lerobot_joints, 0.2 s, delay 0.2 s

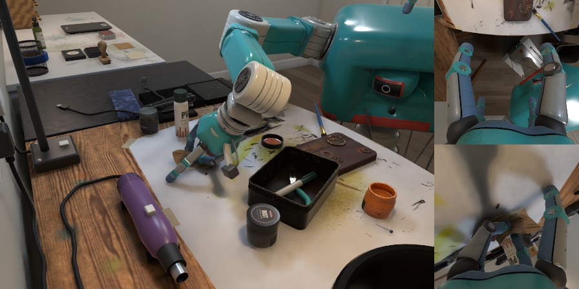R joints 105 56 -90 57 -103 108 -55, 607 -457 9, -17 -57 -80, -23 -77 60, 0, tips 0 0 121, 77 0 121, 0 10 126, -77 0 121. L joints 147 23 -77 52 -52 112 -20, 417 -38 277, 0 0 -100, 0 -100 0, 126, tips 0 73 123, 73 0 123, 0 -73 123, -73 0 123. Torso joints 168. Camera 1125 -276 369, -83 -22 -52, -26 96 1
{"right_j1.pos": 105.2, "right_j2.pos": 55.6, "right_j3.pos": -90.3, "right_j4.pos": 57.2, "right_j5.pos": -102.9, "right_j6.pos": 108.3, "right_j7.pos": -54.9, "right_grip.pos": 0, "right_thumb_x.pos": 0.0, "right_thumb_y.pos": 0.3, "right_thumb_z.pos": 120.9, "right_index_x.pos": 77.2, "right_index_y.pos": 0.0, "right_index_z.pos": 121.2, "right_middle_x.pos": 0.0, "right_middle_y.pos": 10.2, "right_middle_z.pos": 125.8, "right_ring_x.pos": -76.9, "right_ring_y.pos": 0.0, "right_ring_z.pos": 121.2, "left_j1.pos": 147.3, "left_j2.pos": 23.2, "left_j3.pos": -76.8, "left_j4.pos": 52.0, "left_j5.pos": -51.9, "left_j6.pos": 112.4, "left_j7.pos": -20.1, "left_grip.pos": 100, "left_thumb_x.pos": 0.0, "left_thumb_y.pos": 72.7, "left_thumb_z.pos": 123.1, "left_index_x.pos": 72.8, "left_index_y.pos": 0.0, "left_index_z.pos": 123.1, "left_middle_x.pos": 0.0, "left_middle_y.pos": -72.8, "left_middle_z.pos": 123.1, "left_ring_x.pos": -72.8, "left_ring_y.pos": 0.0, "left_ring_z.pos": 123.1, "t1.pos": 167.6}

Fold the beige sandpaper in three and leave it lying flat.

{"right_j1.pos": 104.0, "right_j2.pos": 60.8, "right_j3.pos": -85.7, "right_j4.pos": 58.7, "right_j5.pos": -97.6, "right_j6.pos": 104.6, "right_j7.pos": -56.3, "right_grip.pos": 4, "right_thumb_x.pos": 0.0, "right_thumb_y.pos": -10.0, "right_thumb_z.pos": 123.2, "right_index_x.pos": 90.9, "right_index_y.pos": 0.0, "right_index_z.pos": 112.6, "right_middle_x.pos": 0.0, "right_middle_y.pos": 9.3, "right_middle_z.pos": 123.0, "right_ring_x.pos": -94.4, "right_ring_y.pos": 0.0, "right_ring_z.pos": 110.1, "left_j1.pos": 147.3, "left_j2.pos": 23.1, "left_j3.pos": -76.8, "left_j4.pos": 51.8, "left_j5.pos": -51.9, "left_j6.pos": 112.4, "left_j7.pos": -20.2, "left_grip.pos": 100, "left_thumb_x.pos": 0.0, "left_thumb_y.pos": 72.7, "left_thumb_z.pos": 123.1, "left_index_x.pos": 72.8, "left_index_y.pos": 0.0, "left_index_z.pos": 123.1, "left_middle_x.pos": 0.0, "left_middle_y.pos": -72.8, "left_middle_z.pos": 123.1, "left_ring_x.pos": -72.8, "left_ring_y.pos": 0.0, "left_ring_z.pos": 123.1, "t1.pos": 167.5}
